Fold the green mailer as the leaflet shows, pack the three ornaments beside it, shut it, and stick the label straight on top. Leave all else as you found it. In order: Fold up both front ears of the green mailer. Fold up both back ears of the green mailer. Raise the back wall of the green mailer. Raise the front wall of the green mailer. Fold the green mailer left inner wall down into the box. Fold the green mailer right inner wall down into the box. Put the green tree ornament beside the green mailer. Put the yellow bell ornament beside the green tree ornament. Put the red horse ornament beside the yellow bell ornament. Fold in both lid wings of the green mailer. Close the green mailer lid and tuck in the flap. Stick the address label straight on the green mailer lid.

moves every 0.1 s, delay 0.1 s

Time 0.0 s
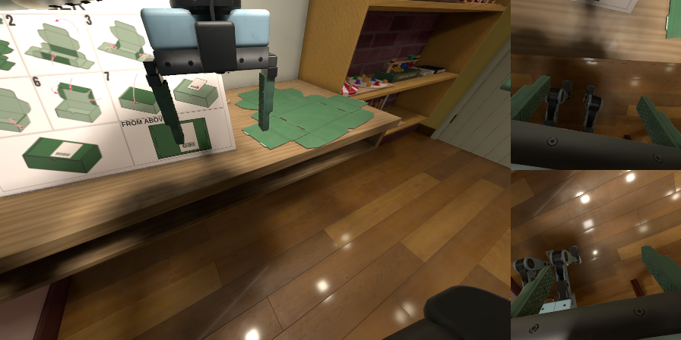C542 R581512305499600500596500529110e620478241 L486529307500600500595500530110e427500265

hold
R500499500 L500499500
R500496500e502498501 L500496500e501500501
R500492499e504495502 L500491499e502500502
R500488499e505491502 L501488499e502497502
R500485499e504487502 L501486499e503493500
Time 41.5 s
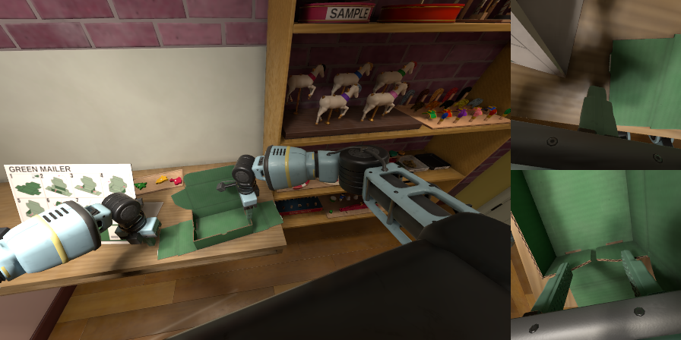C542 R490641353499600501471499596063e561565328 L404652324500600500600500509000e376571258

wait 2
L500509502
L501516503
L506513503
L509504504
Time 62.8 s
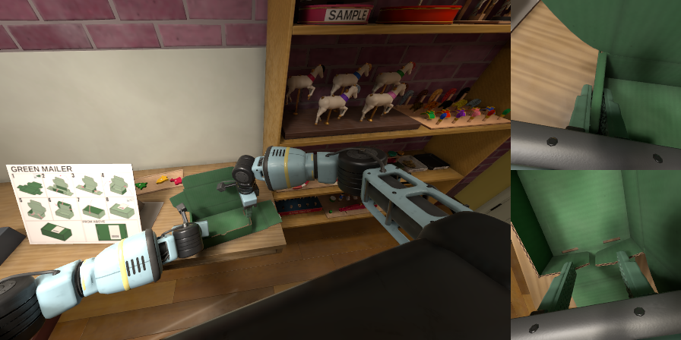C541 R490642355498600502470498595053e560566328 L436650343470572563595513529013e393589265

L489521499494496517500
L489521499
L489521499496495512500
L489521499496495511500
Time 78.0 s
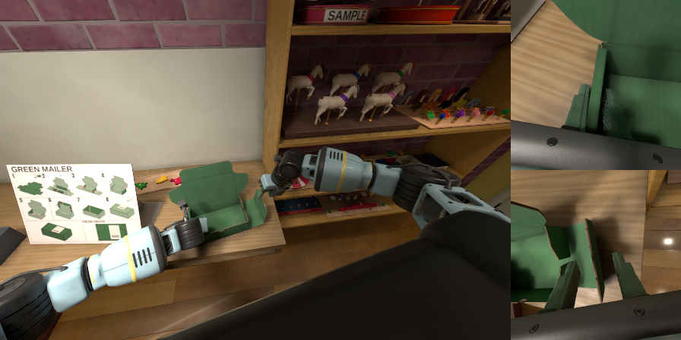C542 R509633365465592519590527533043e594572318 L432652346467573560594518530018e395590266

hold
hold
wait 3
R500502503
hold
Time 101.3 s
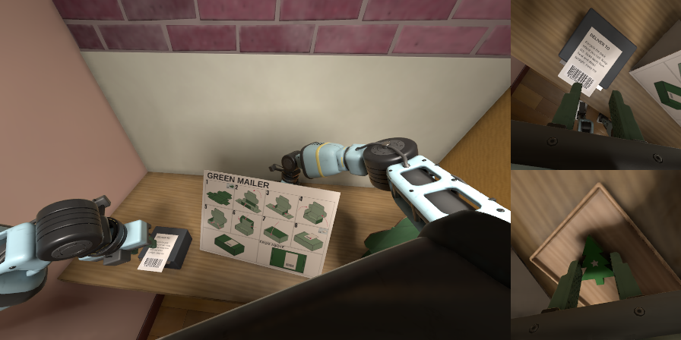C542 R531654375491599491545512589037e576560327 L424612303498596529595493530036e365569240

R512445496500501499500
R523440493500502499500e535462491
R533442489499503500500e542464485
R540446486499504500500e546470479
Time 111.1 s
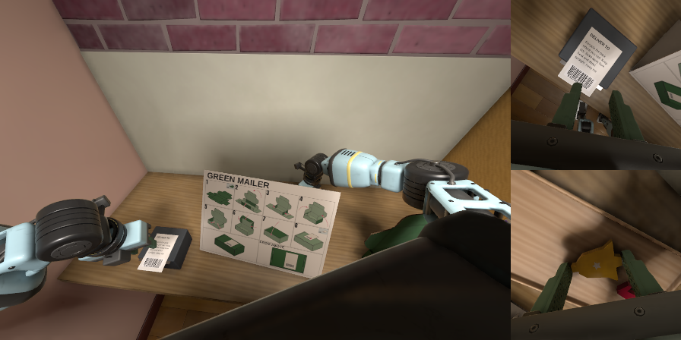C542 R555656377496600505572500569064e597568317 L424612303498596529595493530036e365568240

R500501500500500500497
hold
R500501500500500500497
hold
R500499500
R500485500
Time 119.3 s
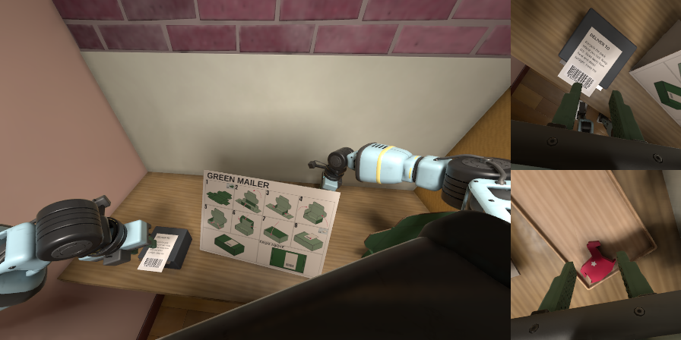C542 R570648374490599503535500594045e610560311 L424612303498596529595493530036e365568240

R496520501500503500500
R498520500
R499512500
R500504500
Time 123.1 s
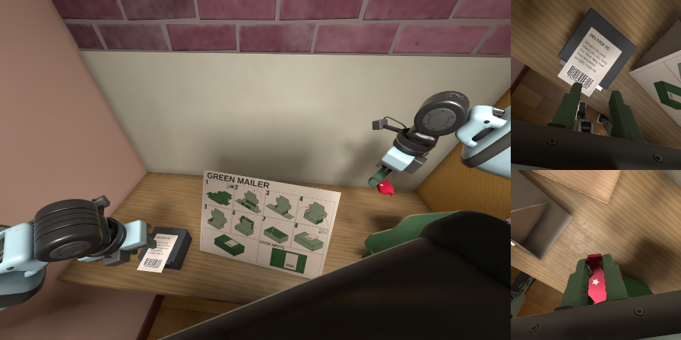C542 R586586335492599512580499560019e638545274 L424612303498596529595493530036e365568240

R532490442502521502500e511515427
R542499449503519502500
R550507457503518502500
R555513463503517501500e486517424
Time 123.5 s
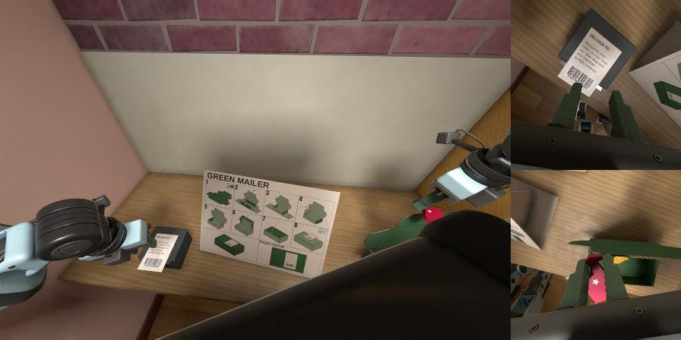C542 R601584312494598519594499533019e642551243 L424612303498596529595493530036e365568241

R555518468504515501500e480519433
R550530476503512501500e479517447
R544543484502509501500e482514463
R532556495500506500500e489514483
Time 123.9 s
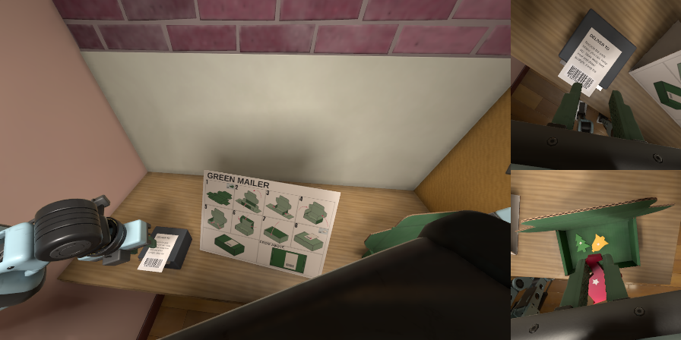C542 R624595299497597525599500513019e635558213 L424612303498596529595492530036e365568240

R521562504e496514498
R515566509498500500500e503506508
R512565509e508496516
R509561508498500499500e513487522
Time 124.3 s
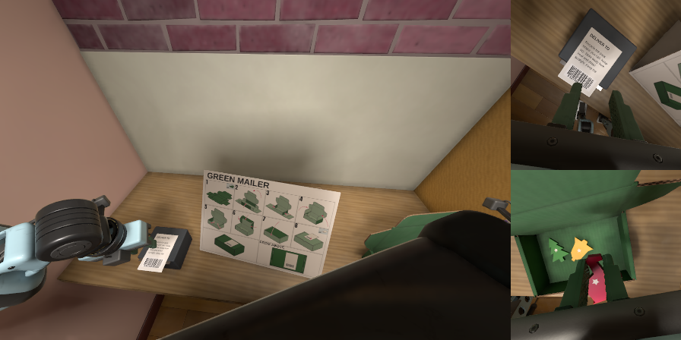C542 R634622300497597523600501509019e632563210 L424612303498596529595493530036e365568240

R505556507497500499500
R502552506496500499500
R500546505497500499500e505511524
R499535503498500500500e502512517
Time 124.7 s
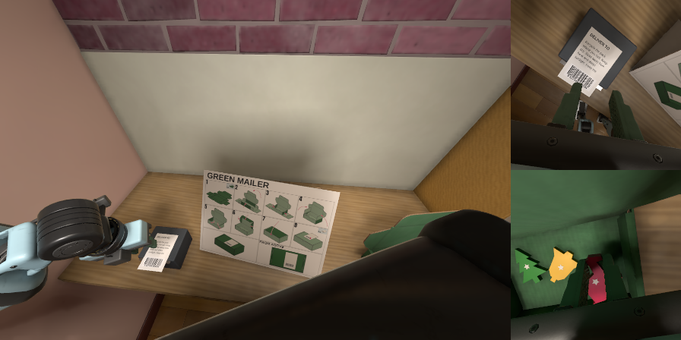C542 R636647303499598518600500509019e637562221 L424613303498596529595493530036e365568240

R499524501e501508511
R500512501e500505504
Re500502501
hold
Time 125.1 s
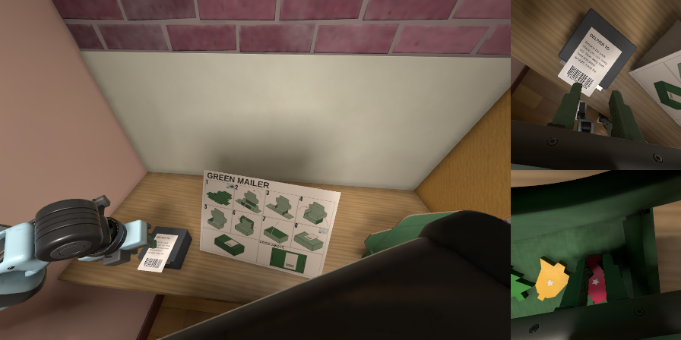C542 R636655303498598517600500509019e637565226 L424612303498596529595493530036e365568240

hold
R500500500500500500512
hold
hold
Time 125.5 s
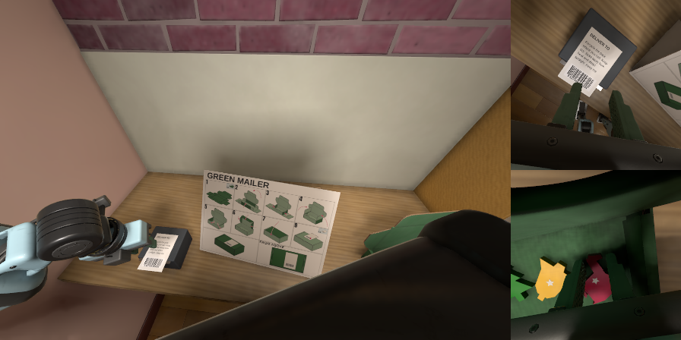C542 R636655303498598517600500509031e637565226 L424612303498596529595493530036e365568240

hold
R500499499
R500491499
R500481498
R500466496e498489486
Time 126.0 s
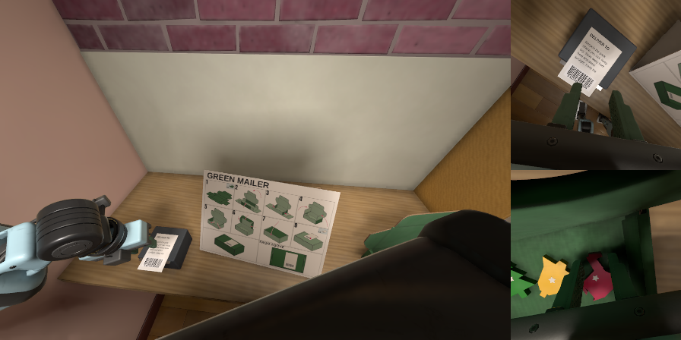C542 R636653303498598517600500509031e637565225 L424612303498596529595493530036e365568240

R500454493500499500500e496487479
R498449486501497500500e493484473
R497450480502495500500e490483468
R497460479502494500500e490481470
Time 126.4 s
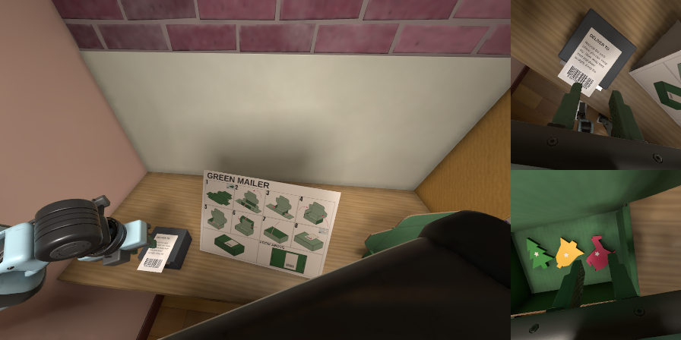C542 R635632298498598519599500512031e636558216 L424612303498596529595493530036e365568240

R497472482502495500500e493475479
R497486489e496481489
R499496496500499501500
hold
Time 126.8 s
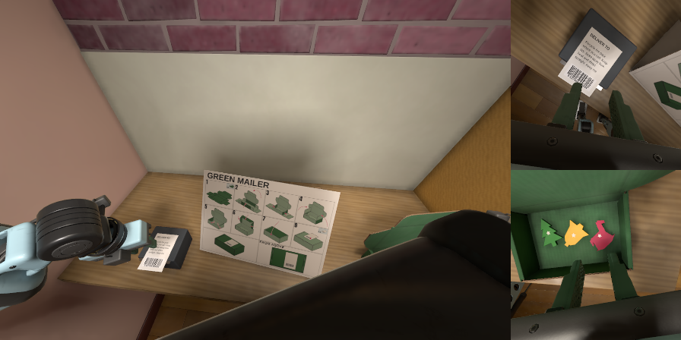C542 R634622292497598521599500517031e632550207 L424612303498596529595493530036e365568240

R501500501500500500500
R500500500
B498498499
B496494497
B493490494
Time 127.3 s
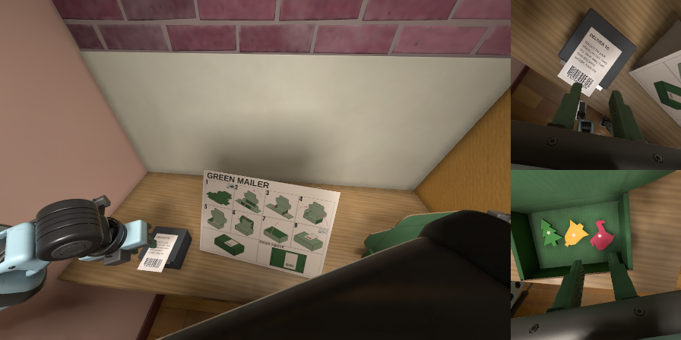C542 R634622292497598521598500517031e633550207 L424612303498596529595492530036e365568240

B489486492
B486483489
B484480487
B482476486
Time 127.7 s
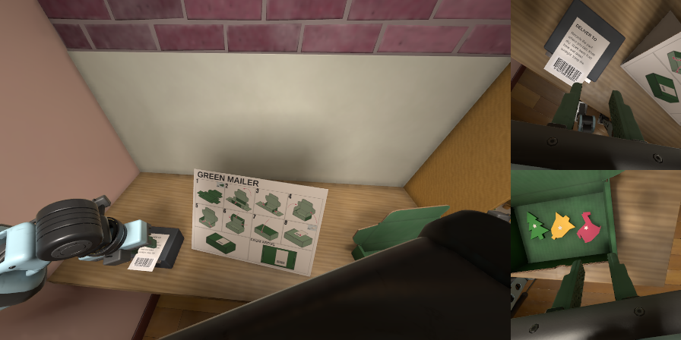C542 R634622292497598521598500517031e632550206 L424612303498596529595493530036e365568240

B479473484
B477470482
B475468481
B473467480
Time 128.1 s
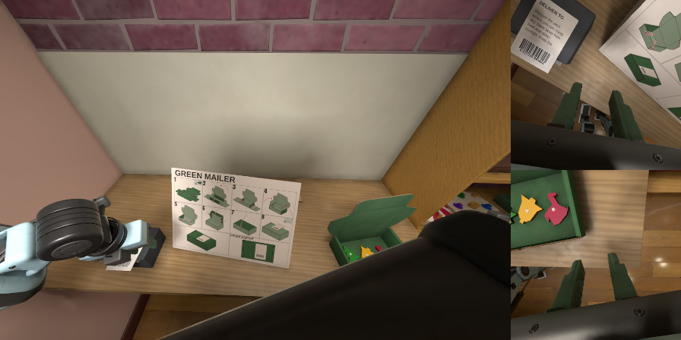C542 R634622292497598521598500517031e632550206 L424612303498596529595493530036e365568240

B472465479
B471464478
B470463477
B470462477
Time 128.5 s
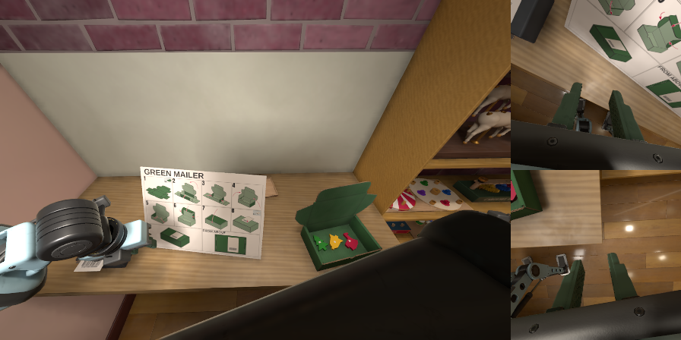C542 R634622292496598521598500517031e632550207 L424612303498596529595493530036e365568240

B470462477
B471463477
B472464478
B472465479
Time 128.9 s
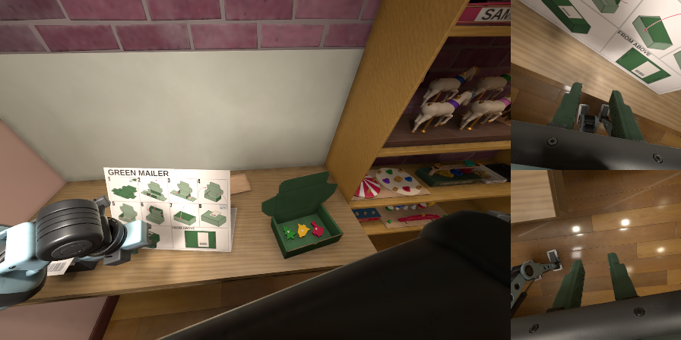C542 R634622292496598521598500517031e632550207 L424612303498596529595493530036e364568240

B473467480
B475469481
B477471482
B480473484
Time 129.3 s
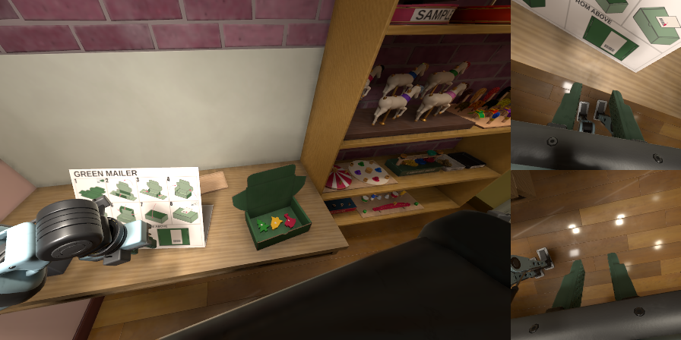C542 R634622293496598521598500517031e632550207 L424612303498596529595493530036e364568241

B482476486
B484480488
B487484490
B490487492
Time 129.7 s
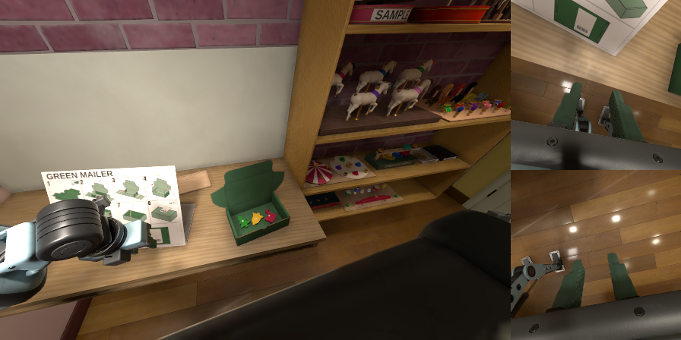C542 R634623292496598521598500517031e632550207 L424612303498596529595493530036e364568240

B493491494
B496495497
hold
hold
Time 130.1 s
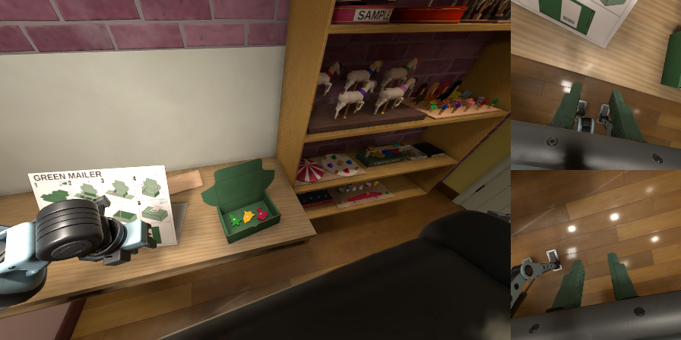C542 R634623292496598521598500517031e632550207 L424612303498596529595493530036e364568240

hold
hold
hold
hold
